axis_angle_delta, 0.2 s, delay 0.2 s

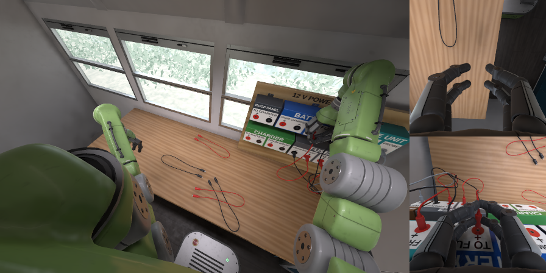R 621 -233 379, -6 -1 -100, -6 100 0, 0, tips 18 -1 145, 18 7 147, -18 12 146, -18 -10 145. L 325 526 223, 0 0 -100, -100 -2 0, 26, tips 18 21 147, 18 -21 147, -18 -21 147, -18 21 147. Base. Camera 104 32 823, 59 26 -76, 40 -92 0

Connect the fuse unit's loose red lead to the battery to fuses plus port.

right position: 1.1 0.0 -0.1; rotation: 0.03 -1.00 -0.01 2.3; thumb: 0.0 3.7 -3.2; index: 0.0 -5.4 -5.4; middle: 0.0 -5.3 -4.8; ring: 0.0 5.1 -4.7
left position: 0.0 0.0 0.0; rotation: 0.91 0.42 0.01 0.1; gripper: 2.6; thumb: 0.0 -0.1 0.0; index: 0.0 0.0 0.0; middle: 0.0 0.0 0.0; ring: 0.0 0.0 0.0
base: 0.0 0.0 0.0
